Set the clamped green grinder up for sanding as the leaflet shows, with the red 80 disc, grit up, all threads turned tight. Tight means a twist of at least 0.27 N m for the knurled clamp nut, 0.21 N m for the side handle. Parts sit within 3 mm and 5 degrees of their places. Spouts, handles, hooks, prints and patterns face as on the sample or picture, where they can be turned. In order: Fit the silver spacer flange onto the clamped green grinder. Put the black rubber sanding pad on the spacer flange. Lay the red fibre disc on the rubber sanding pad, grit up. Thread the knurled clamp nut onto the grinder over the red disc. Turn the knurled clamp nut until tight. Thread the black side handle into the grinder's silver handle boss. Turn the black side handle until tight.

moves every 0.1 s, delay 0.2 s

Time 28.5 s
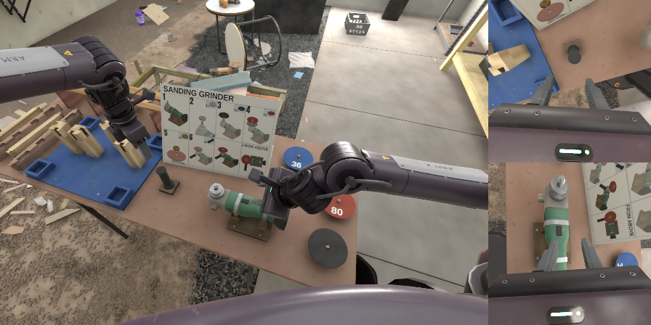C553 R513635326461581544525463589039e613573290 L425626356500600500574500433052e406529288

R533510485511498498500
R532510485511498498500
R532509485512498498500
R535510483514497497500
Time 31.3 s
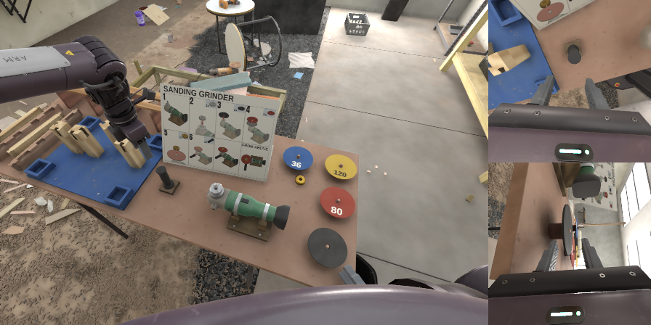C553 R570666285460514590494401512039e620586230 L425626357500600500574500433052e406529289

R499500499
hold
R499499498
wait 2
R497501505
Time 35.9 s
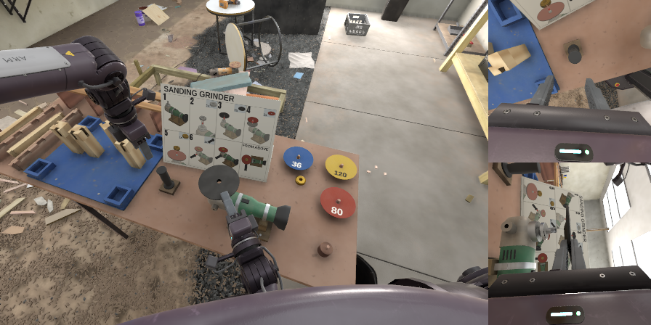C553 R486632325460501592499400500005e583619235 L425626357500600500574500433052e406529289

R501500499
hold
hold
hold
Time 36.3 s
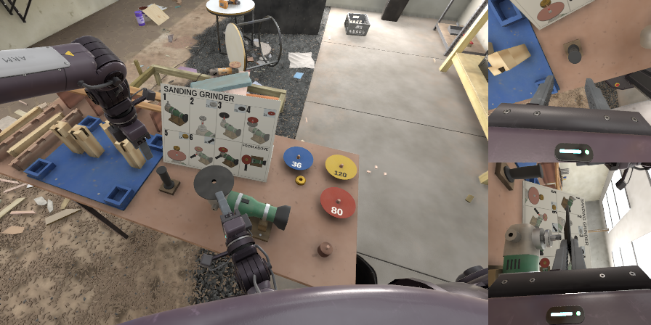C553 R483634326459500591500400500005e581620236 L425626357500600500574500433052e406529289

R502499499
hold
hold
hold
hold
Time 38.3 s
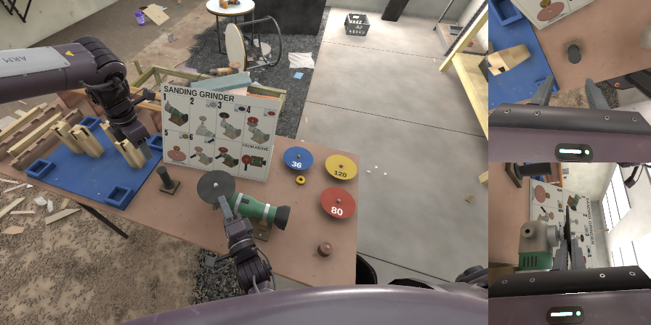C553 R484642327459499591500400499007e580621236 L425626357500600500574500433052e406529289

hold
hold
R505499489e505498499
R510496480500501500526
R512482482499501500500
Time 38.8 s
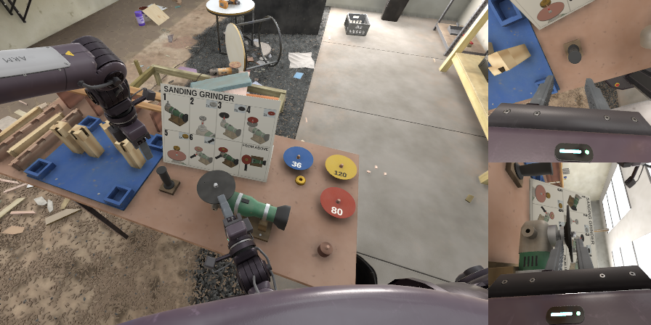C553 R485642326459500591500400499020e580620236 L425626357500600500574500433052e406529289

R514469490499502500500
R528473496498503499500
R544484498497503499500
R553496498497503499500
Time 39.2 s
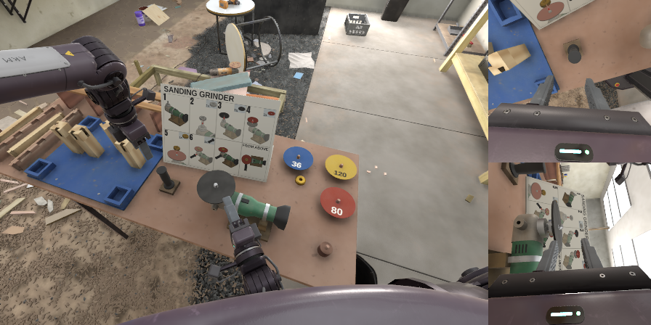C553 R491633320461501592500400501045e586618233 L425626357500600500574500433052e406529289

R555506498498503499500
R555511498498503500500
R553512497498503500500
R554513497498503499500
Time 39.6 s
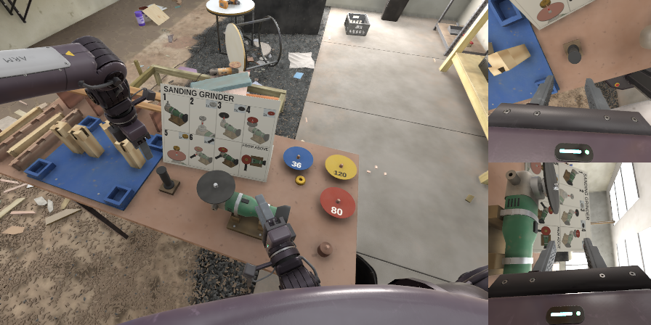C553 R513633320465506593498400506046e602607231 L425626357500600500574500433052e406529289

R554513497498503499500
R554512498498503499500e525469511 L500499499
R554512498498503499500e522470513
R553512498498503499500
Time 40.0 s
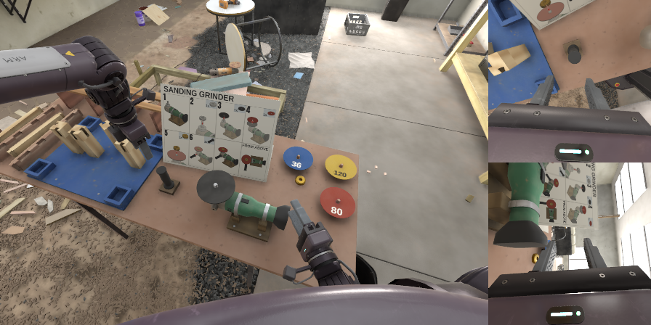C553 R537639319469510594497401510046e616593233 L425626357500600500574500433052e406529289

R553513497497503499500
R553512497497504499500
R553513497498504499500
R551517497498503499500
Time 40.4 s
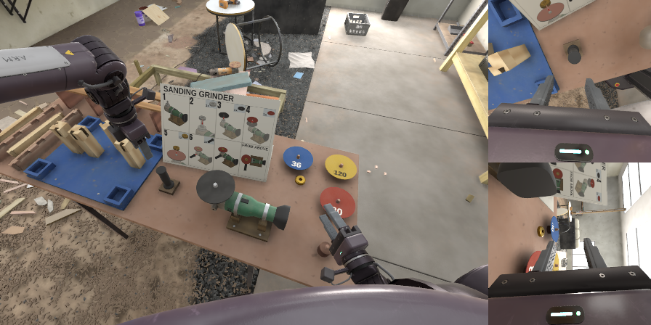C553 R561644319472514595496401514046e625579239 L425626357500600500574500433052e406529289

R547523497497503499500
R535533498497504499500
R520539500498503499500
R507532505499502499500
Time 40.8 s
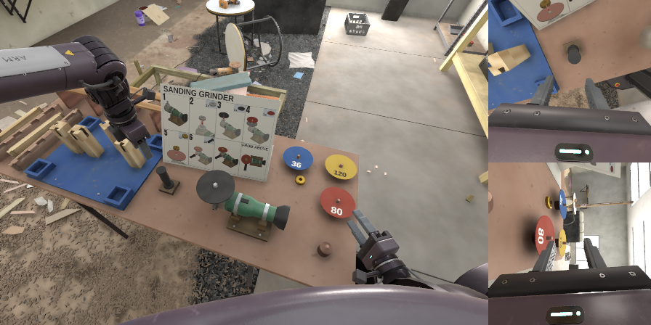C553 R582653318477518595496402518046e627573242 L425626357500600500574500433052e406529289

R499520510
R497510508499501500500
hold
hold
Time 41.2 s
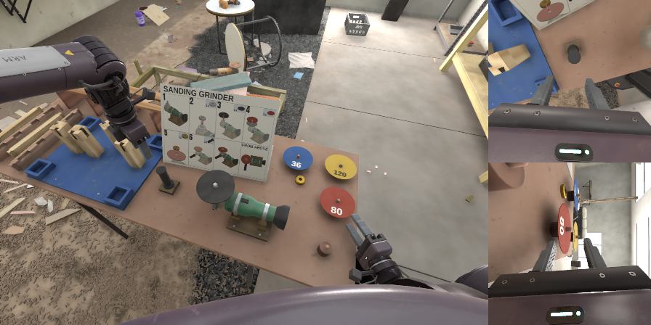C553 R585666321479520596495402519046e623583237 L425626357500600500574500433052e406529289

hold
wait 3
R499498499
hold
R499499498
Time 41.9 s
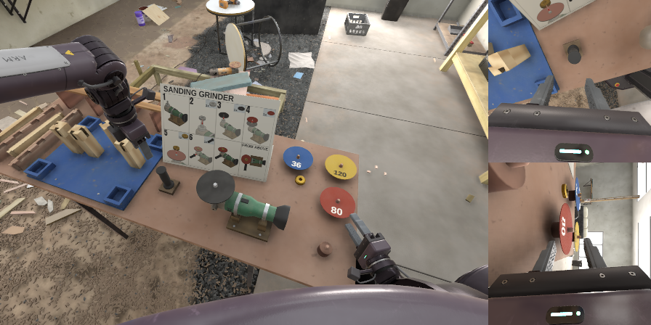C553 R585666321480520596496402520046e622583237 L425626357500600500574500433052e406529289

hold
R499499499
R499500503
R497502510
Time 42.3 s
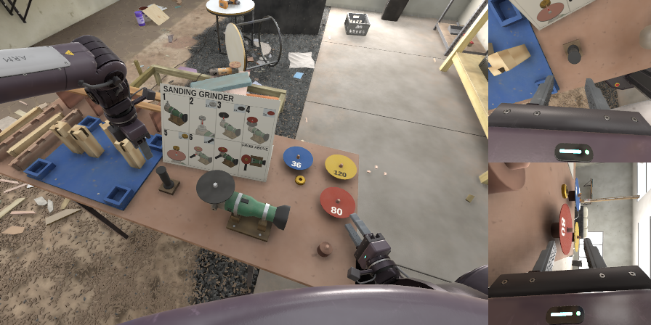C553 R585666321480520596496402520046e623583237 L425626357500600500574500433052e406529289

R497503514
R497503514
R497502510
R498501504
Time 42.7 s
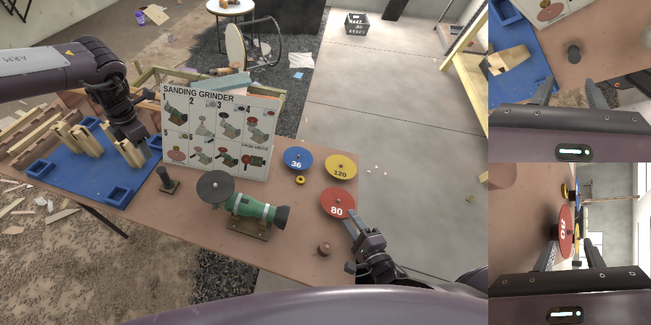C553 R584667326480520596496402520046e622585238 L425626357500600500574500433052e406529289

hold
hold
R500499499500500500460
R500499499500500500460
R499499499500500500460
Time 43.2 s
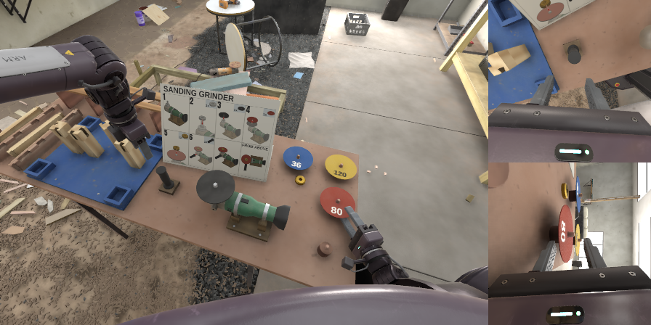C553 R584668328480520596496402520046e621587238 L425626357500600500574500433052e406529289

hold
hold
R500499499500500499468
hold
R499499499500500500500
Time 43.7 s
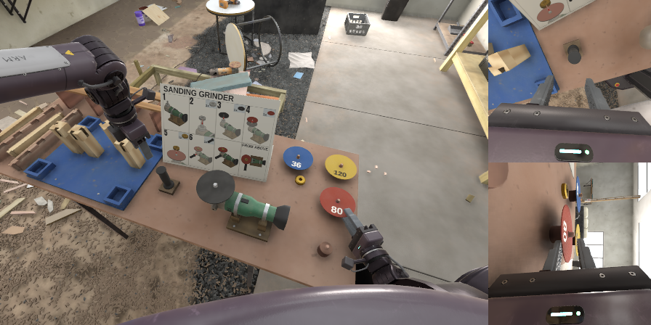C553 R584668328480521596496402520018e621586238 L425626357500600500574500433052e406529289

hold
hold
hold
hold
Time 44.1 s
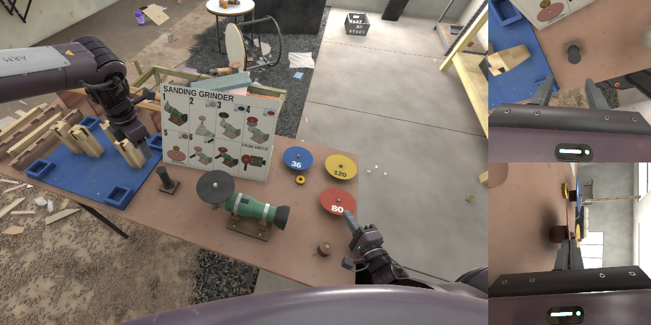C553 R584668328480521596495402520001e621586238 L425626357500600500574500433052e406529289

R500499499
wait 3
R499490499
R499481499
R499476499
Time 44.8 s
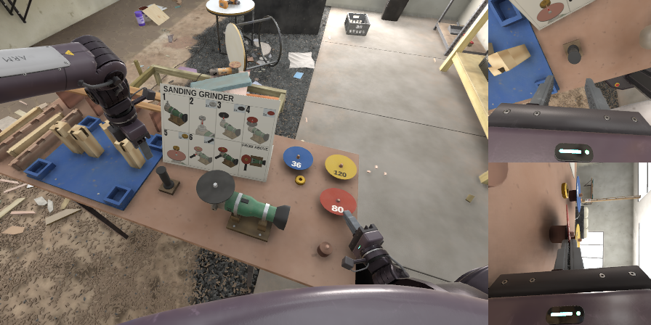C553 R584667328480521596495402520001e621586238 L425626357500600500574500433052e406529289

R497475499
R486472499501500500500
R472470498502500500500
R460475497
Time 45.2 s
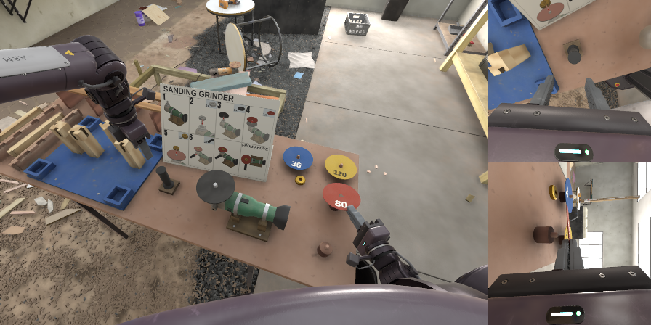C553 R583657328480521596495402520001e625578241 L425626357500600500574500433052e406529289

R453481497502500500500
R450483498
R449485498501500501500e486526492
R449485498502500501500
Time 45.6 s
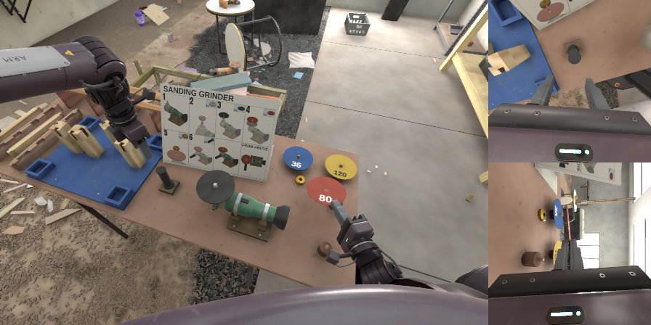C553 R568648327480519596495402518001e625578241 L425626357500600500574500433052e406529289

R449485498
R449485497501499500500
R449485497501499500500
R450485497
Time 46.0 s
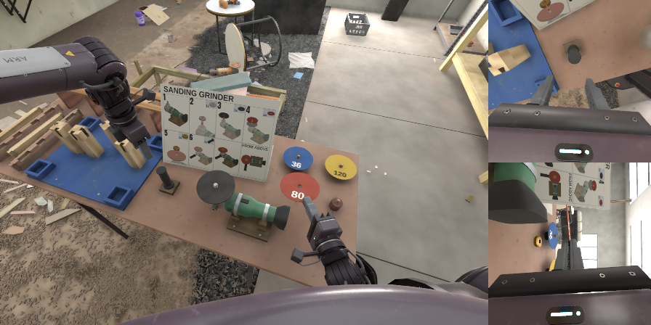C553 R543641327480517597496401517001e618592236 L425626357500600500574500433052e406529289

R450485497502500501500
R450485497
R450485497501499500500
R450485498501499500500
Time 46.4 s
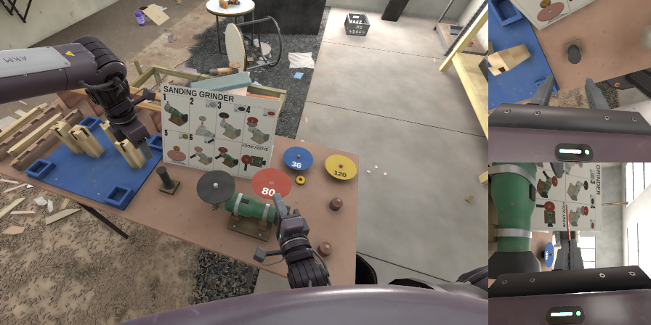C553 R521635326480515597497401515001e603606231 L425626357500600500574500433052e406529289

R450485498
R450485497502500500500
R452488497e453516505
R459500498501499501500
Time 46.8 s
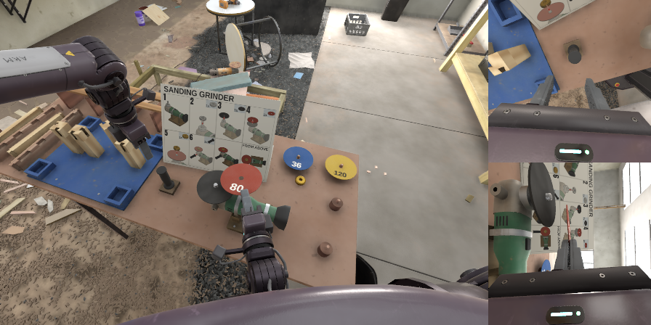C553 R498628325480514597497401513001e584618230 L425626357500600500574500433052e406529289

R469512498501499501500
R484519498
R497520498
R502513499
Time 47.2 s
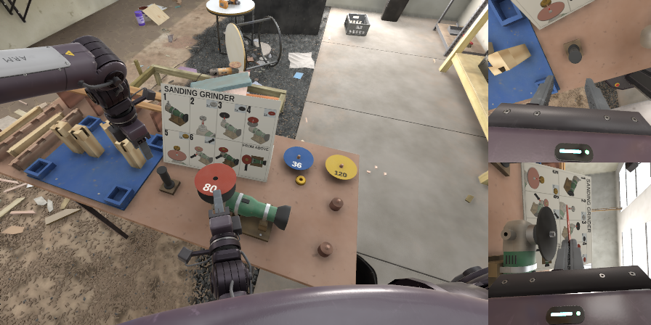C553 R482630324479512597497401511001e567623231 L425626357500600500574500433052e407529289

hold
hold
hold
hold
R502500499
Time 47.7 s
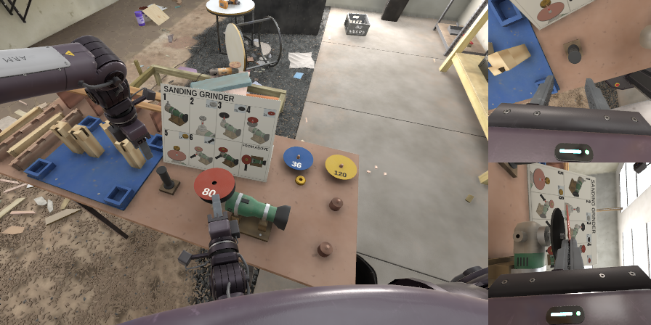C553 R481634324479512597497401511001e565623231 L425626357500600500574500433052e406529289

R503500500
hold
hold
hold
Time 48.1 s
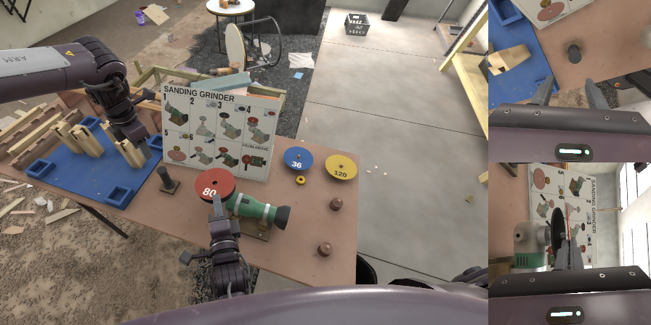C553 R482635325479512597497401511001e566623231 L425626357500600500574500433052e406529289

R502503499501500500500
R502506500
R502506500501500501500
R502505499
hold
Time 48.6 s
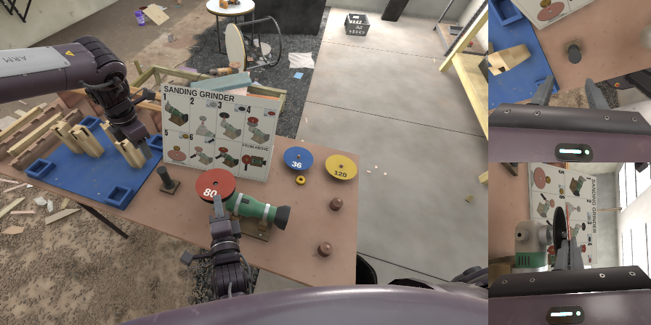C553 R482636325479511597497401511001e566623231 L425626357500600500574500433052e406529289

hold
hold
R501499499500500500510
R501499499500500500507
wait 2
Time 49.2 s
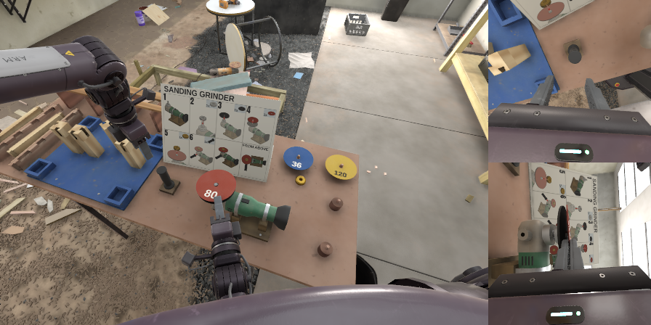C553 R482637325479510597498401510001e566623231 L425626357500600500574500433052e406529289

hold
hold
hold
hold
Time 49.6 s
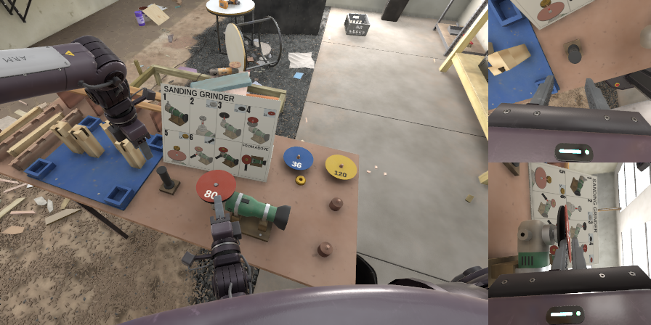C553 R482637325479510597498401510007e566623231 L425626357500600500574500433052e406529289

R501500495
R502500490
R504499486
R504498485500500499540
R504490489498497496540
R506483494495494493540
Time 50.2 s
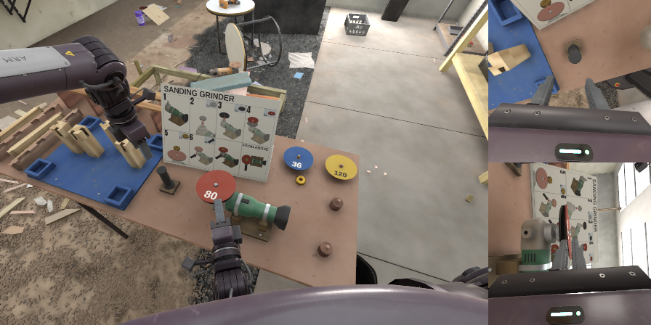C553 R483638322479510597498401510007e567622229 L425626357500600500574500433052e406529289

R518485503493491491540
R531492511492489489531
R540499516491488488500
R543503517491489488500
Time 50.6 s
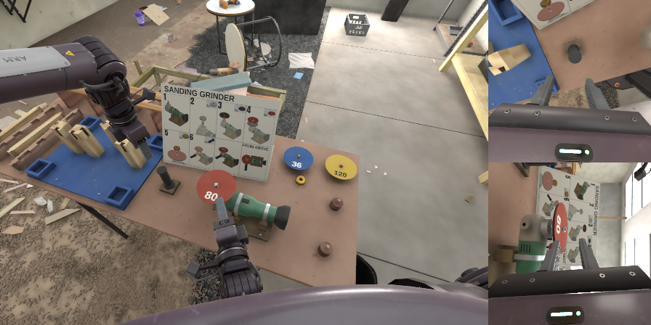C553 R487632319472519594487402516038e576620230 L426626357500600500574500433052e407529289

R543504518492489488500
R541504518492488488500
R539504519492488488500
R538505519491489488500
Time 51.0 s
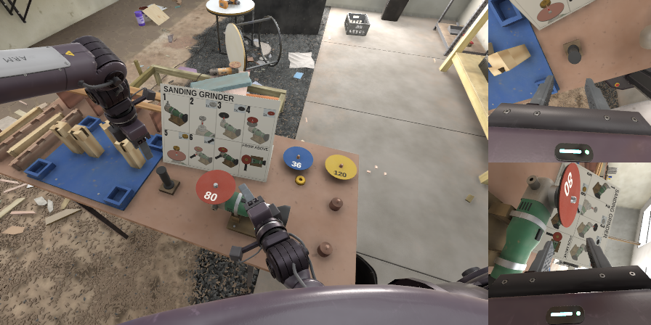C553 R502633326463535586469408524054e601610240 L425626357500600500574500433052e406529289

R536505519491489487500
R534505519491488487500
R533505519491488487500
R532505519491489487500
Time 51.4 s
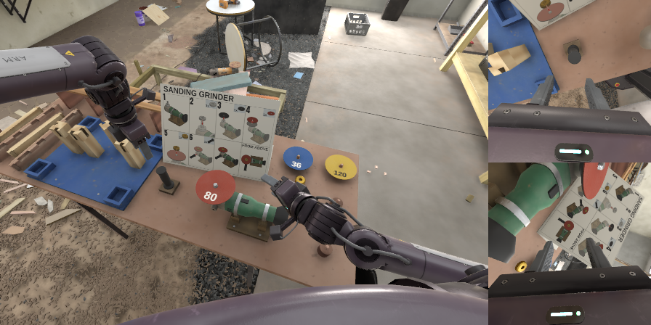C553 R521635336457555572445421527054e622585256 L425626357500600500574500433052e406529288

R530505520490489488500
R528505520490489488500
R526504521491489487500
R524504521491488487500
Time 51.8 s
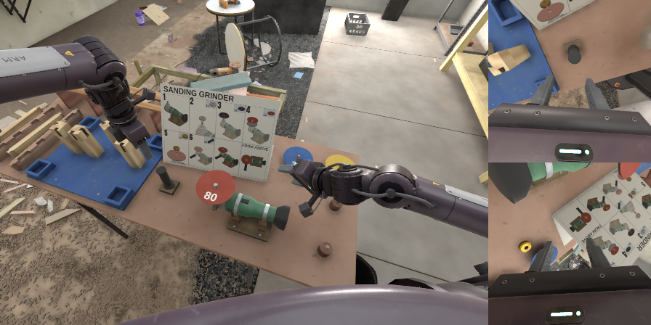C553 R535637346458571556427437525054e626571264 L425626357500600500574500433052e406529288

R522504521490488487500
R520504521490489487500
R516506521491488487500
R513509518491488487500e475501541
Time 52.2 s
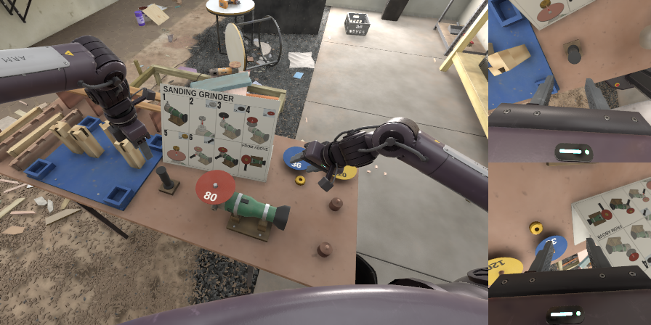C553 R545639355464584541414453520054e620578274 L425626357500600500574500433052e406529288

R510516512491489487500e478492538
R508523507492489487500e477492534
R505530502492488487500e476495530
R504535499492489488500e474496528
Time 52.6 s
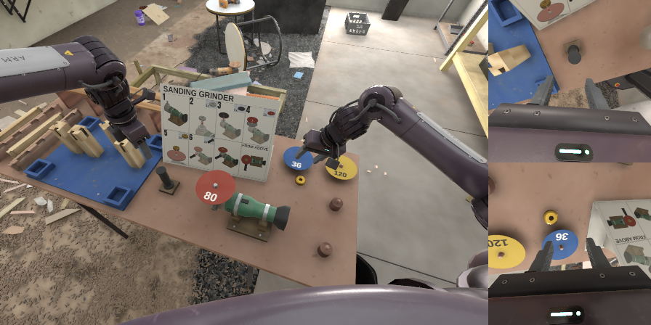C553 R552644364477595520403475507054e610579290 L425626356500600500574500433052e406529288

R503537497492490488500e472497526
R503537497493491489500e471497524
R502532498496493492500e476499518
R501524498498496496500
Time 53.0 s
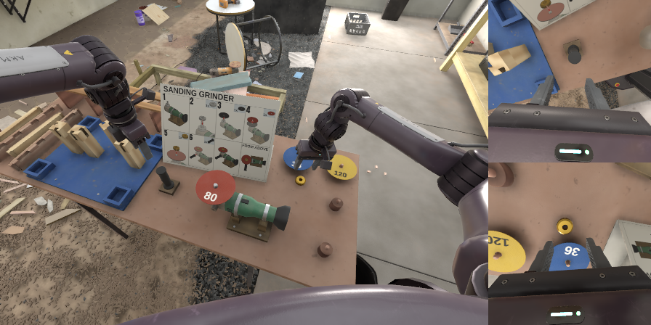C553 R554659365493600505401493492054e600577301 L425626356500600500574500433052e406529288

R501513498
hold
R500499498
hold
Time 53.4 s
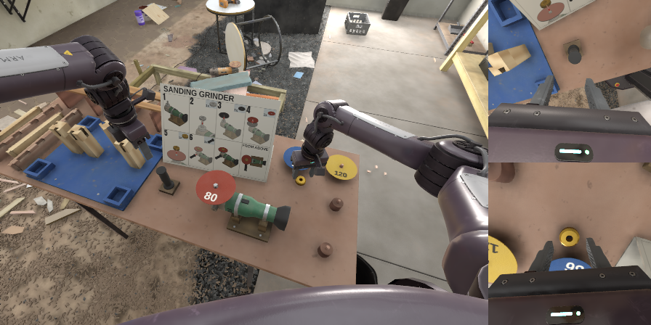C553 R555671365500600500401500485054e594578306 L425626356500600500574500433052e406529287

hold
hold
R499499499
hold
R499499498
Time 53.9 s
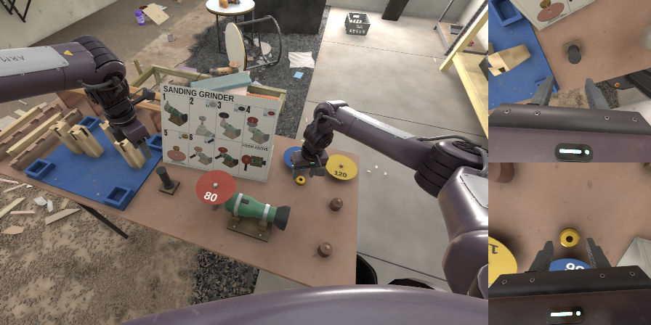C553 R555671365500600500401500485054e594578306 L425626356500600500574500433052e406529288

hold
hold
hold
R500504499
R500510499
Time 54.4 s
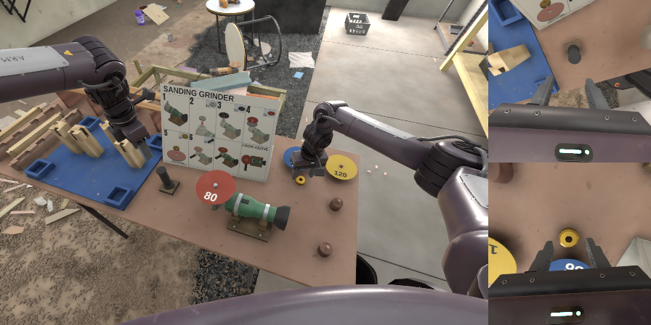C553 R555671365500600500401500485054e593578306 L425626356500600500574500433052e406529288

R500513499
R500512499
R500511499
R500509499
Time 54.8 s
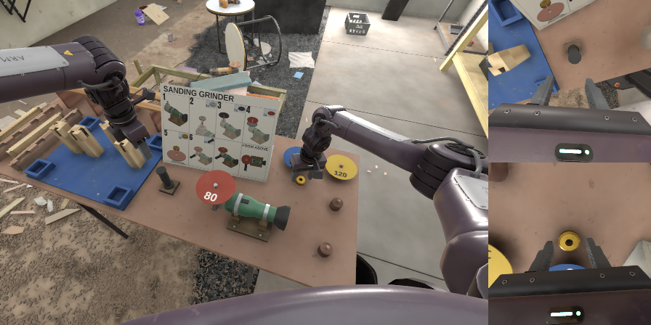C553 R555675365500600500401500485054e592579306 L425626356500600500574500433052e406529288

R500505499
hold
hold
R500499499500500500460
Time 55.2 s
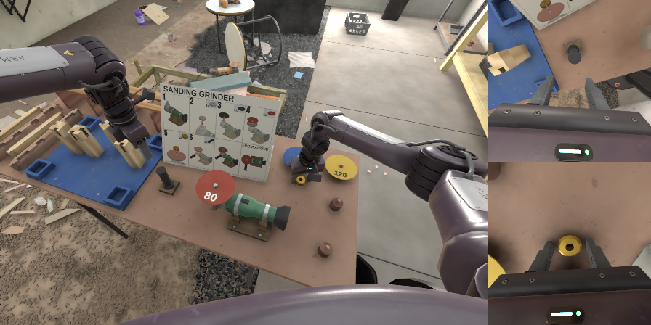C553 R555679365500600500401500485054e591581306 L425626356500600500574500433052e406529288

R500499499500500500460
R499499499500500500460
hold
R500498498500500500460
R500498498500500500490
R500499499501500500490
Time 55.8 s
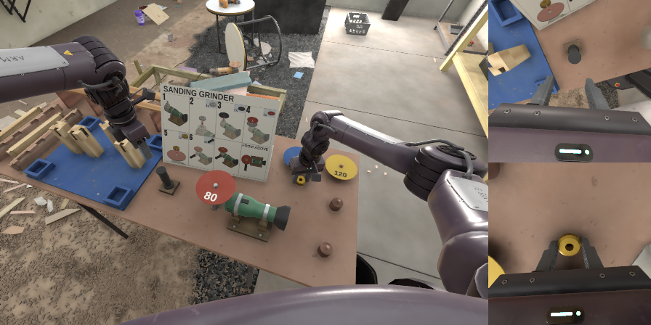C553 R555679365500600500401500485038e590581306 L425626356500600500574500433052e406529288

R500499499501500500490
hold
hold
hold
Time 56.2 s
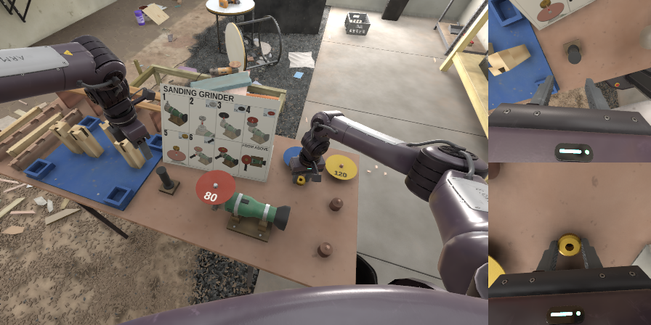C553 R555679365500600501401500485038e591581306 L425626356500600500574500433052e406529288

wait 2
R499486498500499500500
R498473498500497500500
R493466496500491500500
R485466493500485500500e501483507
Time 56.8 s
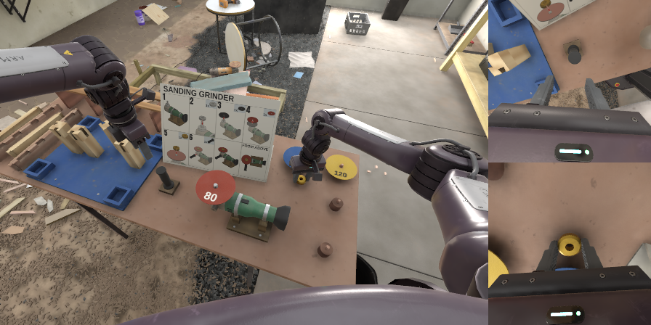C553 R555675365500600501401500484038e592580306 L425626356500600500574500433052e406529287

R474469490500483499500e495478512
R465473486499482499500e489476515
R461476484499482500500e485476516
R460477484500482500500e483473516
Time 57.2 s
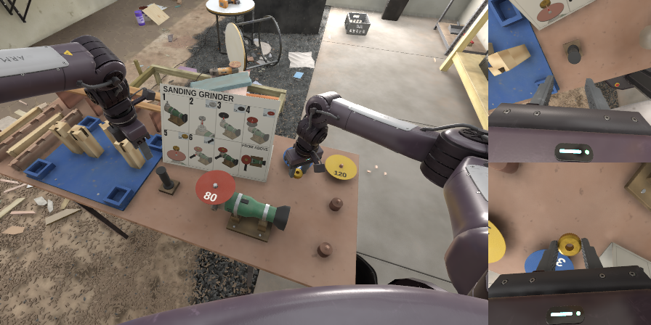C553 R546662362500600501407501463038e594572308 L425626356500600500574500433052e405529288

R460477483500482500500e478472517
R461477483500482500500e474470517
R461477484500482500500e472472515
R461477484500482500500e471472513
